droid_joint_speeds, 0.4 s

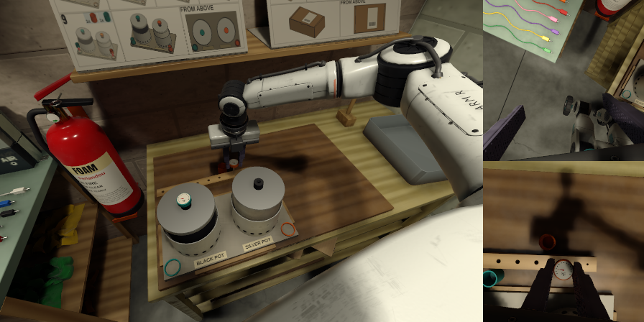R joints 93 36 -110 88 83 -68 69, 549 -207 846, 17 -4 -98, -24 -97 0, 30. L joints 145 68 -111 106 -62 113 -115, 350 360 1158, 0 0 -100, 42 -91 0, 128. Torso joints 360. Base. Head -26 47. Camera 142 -35 1329, 61 -30 -73, -44 -90 0

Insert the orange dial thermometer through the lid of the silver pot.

[0.28, 0.06, 0.05, 0.12, 0.21, -0.22, -0.03, 0.80, 0.00, -0.01, 0.00, -0.01, 0.01, 0.01, 0.00, 0.00, -0.004, 0.000, 0.000, 0.000, 0.00, 0.00]
